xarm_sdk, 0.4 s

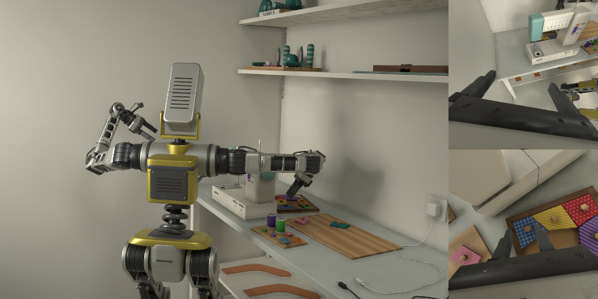R 427 -431 78, -9 56 -82, 99 16 0, 44. L 489 238 317, 28 -77 -57, -96 -18 -23, 110. Base. Camera -1688 -405 646, 98 13 -17, 14 -99 3
right.set_servo_cartesian([427.1, -431.1, 78.4, 179.7, -34.7, 99.2])
right.set_gripper_position(339)
left.set_servo_cartesian([488.9, 237.6, 317.1, -158.0, -52.1, -97.1])
left.set_gripper_position(850)
base.move(0.0, 0.0, 0.0)

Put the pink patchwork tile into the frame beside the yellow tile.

right.set_servo_cartesian([330.2, -472.1, 80.9, 180.1, -31.4, 106.4])
base.move(-0.1, 0.0, 0.0)
